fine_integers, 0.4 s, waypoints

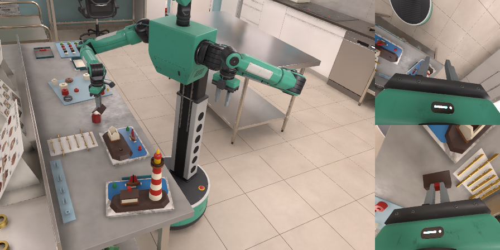R 455 -234 152, 1 1 -100, 87 50 1, 13. L 306 450 411, 0 -2 -100, 1 100 -2, 40. Base. Camera 1384 1017 1085, -68 -47 -56, -62 78 10
45478,-23387,15154,15751,27157,209,1273,30631,45037,41065,-151,-31381,295,3995,0,0,0

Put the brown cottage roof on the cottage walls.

49060,-10992,15476,9247,29949,257,48,30620,45099,41039,-149,-31385,295,3995,-13,-21,-1
